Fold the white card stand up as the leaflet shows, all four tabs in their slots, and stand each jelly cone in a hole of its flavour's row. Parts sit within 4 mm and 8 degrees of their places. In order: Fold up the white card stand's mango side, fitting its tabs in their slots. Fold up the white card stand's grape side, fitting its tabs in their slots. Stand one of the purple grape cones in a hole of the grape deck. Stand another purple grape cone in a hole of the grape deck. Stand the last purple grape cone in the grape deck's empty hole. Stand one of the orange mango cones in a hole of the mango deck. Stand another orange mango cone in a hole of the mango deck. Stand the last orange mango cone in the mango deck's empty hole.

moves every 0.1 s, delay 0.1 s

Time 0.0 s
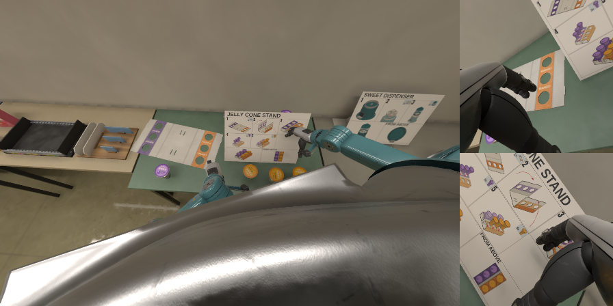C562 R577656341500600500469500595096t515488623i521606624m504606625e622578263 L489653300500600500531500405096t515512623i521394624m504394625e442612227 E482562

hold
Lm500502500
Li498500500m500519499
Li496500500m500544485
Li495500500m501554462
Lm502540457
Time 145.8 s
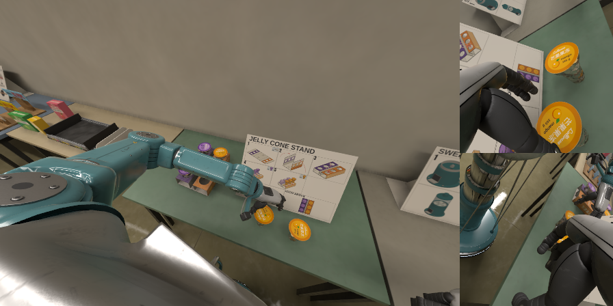C545 R608613245512599494411514543042t515508618i515586618m506544574e622558170 L535639312500600500401500483092t515507625i521400625m504400625e442578329 E533545

hold
hold
L500507501
L500515501
L500520500
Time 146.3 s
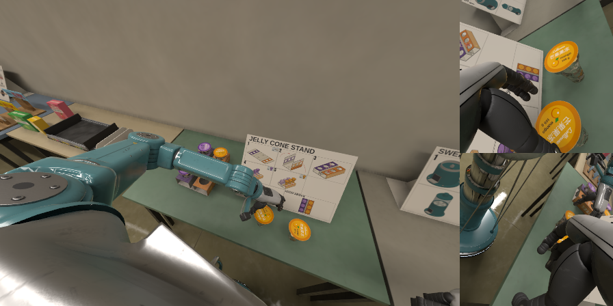C545 R608613245512599494411514543042t515508618i515586618m506544574e622558170 L535641313500600499401500483092t515507625i521400625m504400625e442579329 E533545

L500521500t500498500i500503500m500503500
L500519500t500492500i500508500m500508500
L500514500t500489500i500512500m500512500
Lt500490500i500511500m500512500
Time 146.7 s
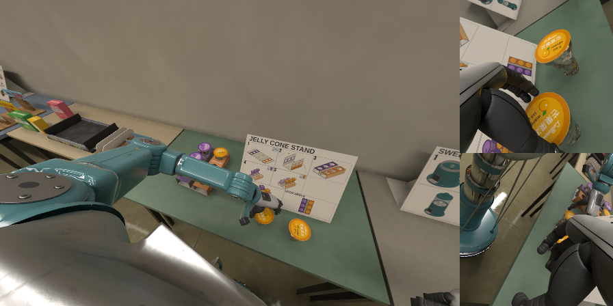C545 R608613245512599494411514543042t515508618i515586618m506544574e622558170 L536649313500600499401500483076t515499625i521408626m504408625e443583326 E533545

L500502501t500490500i500510500m500510500
Lt500503500i500499500m500505500
L500500500t500499500i500501500m501500500
Lt500494500i500503500
Lt500488500i500507500m500501500
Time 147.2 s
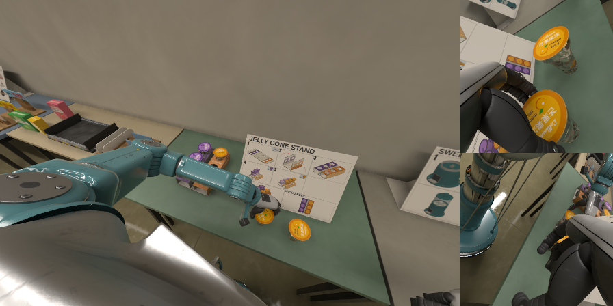C545 R608613245512599494411514543042t515508618i515586618m506544574e622558170 L536650313500600500401500483068t515497625i521413625m504415626e443583326 E533545

Lm500503499
Lt501490500i500508500m500505499
hold
L500494500t501490500
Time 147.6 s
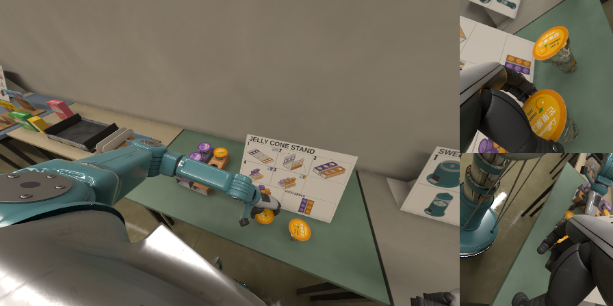C545 R608613245512599494411514543042t515508618i515586618m506544574e622558170 L535650313500600499401500483065t515494625i521414625m504415625e443583326 E533545

L500483500
L500469500e499485509
L500458500e499480512
L498453502e497477512
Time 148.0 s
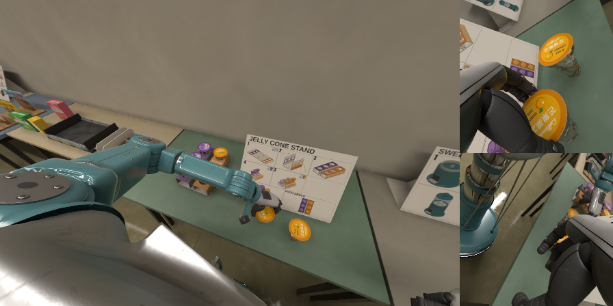C545 R608613245512599494411514543042t515508618i515586618m506544574e622558170 L535644313500600500401500483065t515494625i521414625m504415625e442580328 E533545

L494453507e493475511
L486461517
L476475529
L469487538
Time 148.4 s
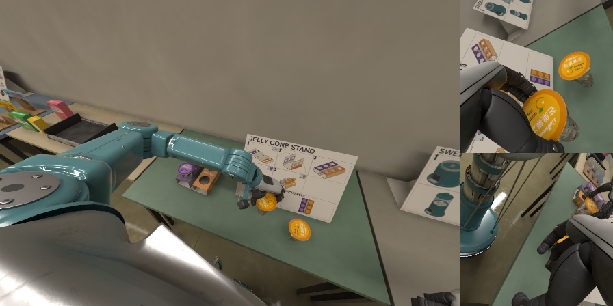C545 R608613245512599494411514543042t515508618i515586618m506544574e622558170 L532625316500600500401500483065t515494625i521414625m504415625e438570332 E533545

L465496541
L465500542
L465501542
L465500542
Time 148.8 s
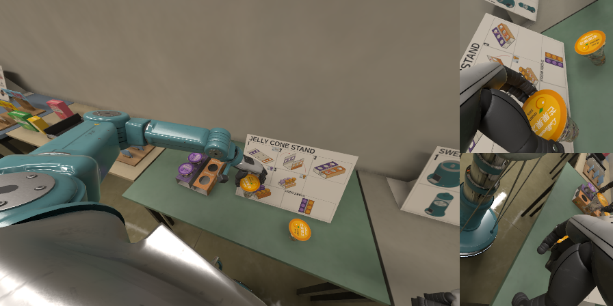C545 R608613245512599494411514543042t515508618i515586618m506544574e622558170 L517622335500600499401500483065t515494625i521414625m504415625e420560329 E533545

L464500542501500500500
L464500542
L465500542e486489494
L465500541
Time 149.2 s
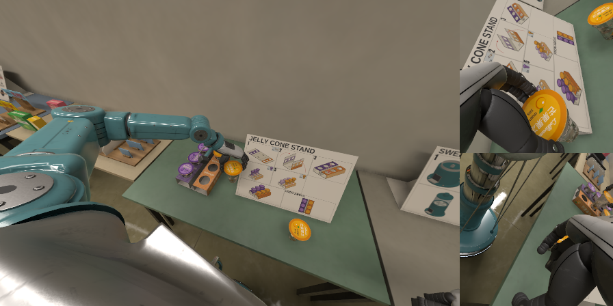C545 R608613245512599494411514543042t515508618i515586618m506544574e622558170 L502622352500600500401500483065t515494625i521414625m504415625e412556326 E533545

L465500541
L466501539
L468500537
L474500531
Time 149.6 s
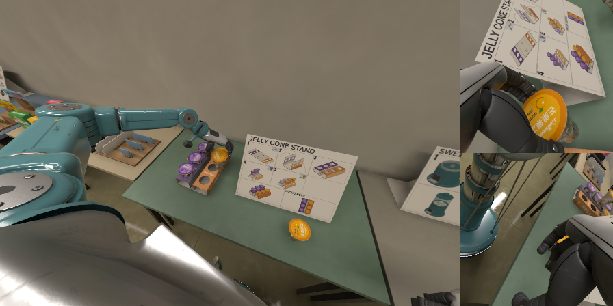C545 R608613245512599494411514543042t515508618i515586618m506544574e622558170 L488623369500600500401500483065t515494625i521414625m504415625e410555325 E533545

L481500523
L489500513
L495500505
hold
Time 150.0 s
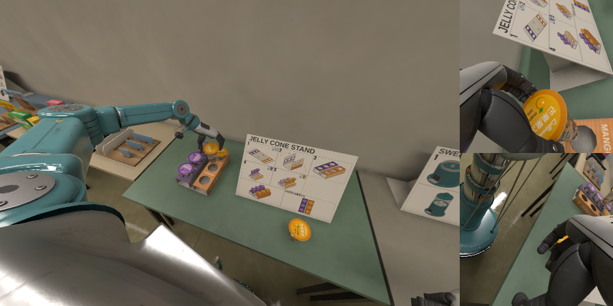C545 R608613245512599494411514543042t515508618i515586618m506544574e622558170 L481623377500600500401500483065t515494625i521414625m504415625e411556325 E533545

hold
L500510500
L499521501
L499532500
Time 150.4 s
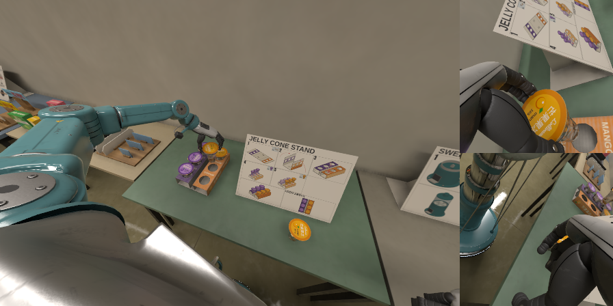C545 R608613245512599494411514543042t515508618i515586618m506544574e622558170 L480626378500600500401500483065t515494625i521414625m504415625e412557325 E533545

L500536500
L500537500e511514502
L500533500
L500525500
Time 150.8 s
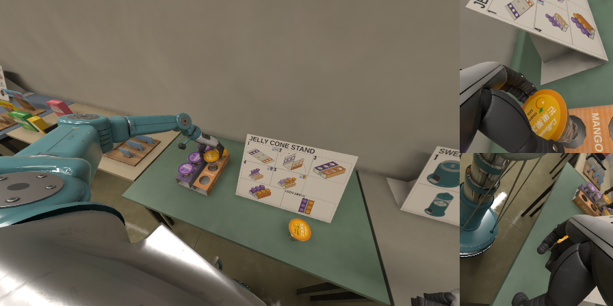C545 R608613245513599494411514543042t515508618i515586618m506544574e622558170 L480640378500600500401500483065t515494625i521414625m504415625e416564326 E533545

L500519500
L500514500
L500513500t501492500i499506500m500503500
L500508500t500497500i500502500m500501500
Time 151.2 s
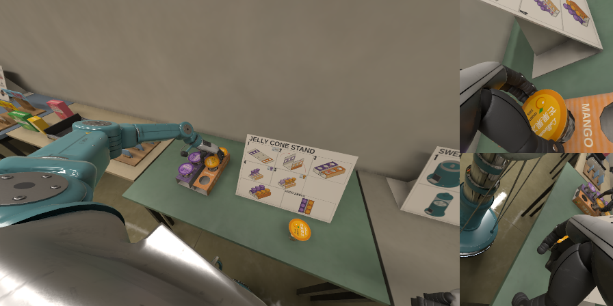C545 R608613245512599494411514543042t515508618i515586618m506544574e622558170 L480648378500600500401500483065t515494625i521414625m504415625e419568326 E533545

Lt500501500i500499500m500499500
Li500498500m500498500
Lt500502500i500498500m500498500
Lt500503500i500498500m500497500
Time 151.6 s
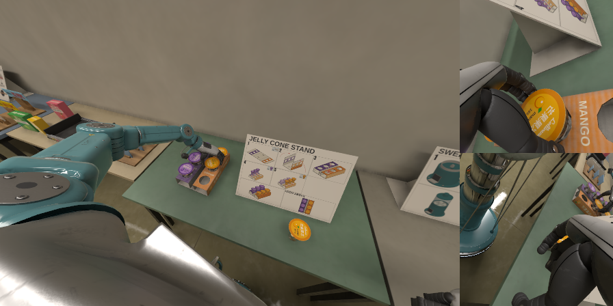C545 R608613245512599494411514543042t515508618i515586618m506544574e622558170 L480650378500600500401500483068t515496624i521412625m504414625e419568326 E533545

Lt500506500i500494500m500493500
Lt500508500i500491500m500489500
hold
hold
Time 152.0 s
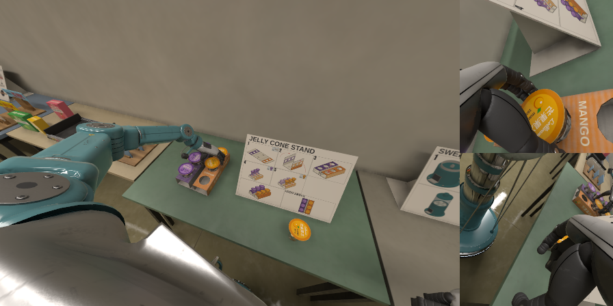C545 R608613245512599494411514543042t515508618i515586618m506544574e622558170 L480650378500600500401500483086t515504624i521403625m504403625e419568326 E533545

hold
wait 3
L501487500t500502500i500497500m500498500
L502474497
L507467486
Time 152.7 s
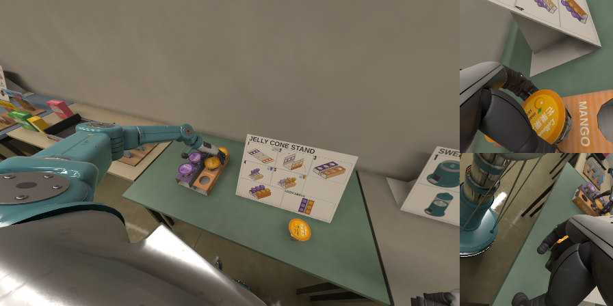C545 R608613245512599494411514543042t515508618i515586618m506544574e622558170 L481646378500600500401500483091t515506624i521400625m504401625e417565326 E533545

L514468473m500499500
L521479461
L526491453e490488497
L528499449
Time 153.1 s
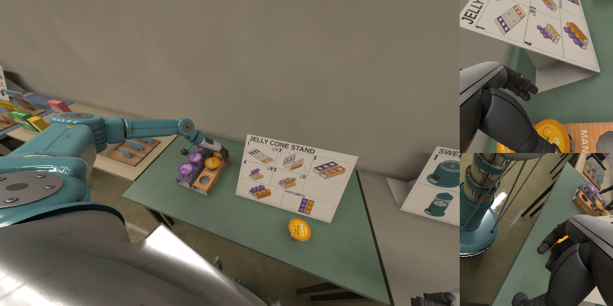C545 R608613245512599494411514543042t515508618i515586618m506544574e622558170 L487636366500600501401500483093t515507624i521399625m504400625e411559324 E533545

L528500448
L529500449
L532501450
L535501453
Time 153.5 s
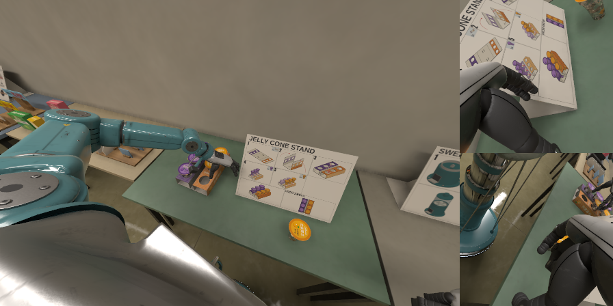C545 R608613245513599494411514543042t515508618i515586618m506544574e622558170 L499635344500600501401500483093t515507624i521399625m504400625e412560325 E533545

L538501456
L540501459
L543502461
L546503464e544525507
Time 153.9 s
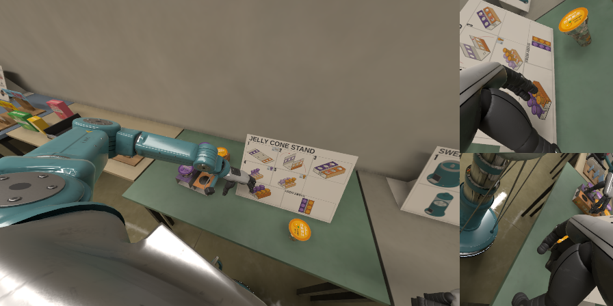C545 R608613245513599494411514543042t515508618i515586618m506544574e622558170 L515636326500600500401500483093t515507624i521399625m504400625e423570327 E533545

L549503468e549523505
L550502472e552522502
L551503473e554521498
L553503476e556518495
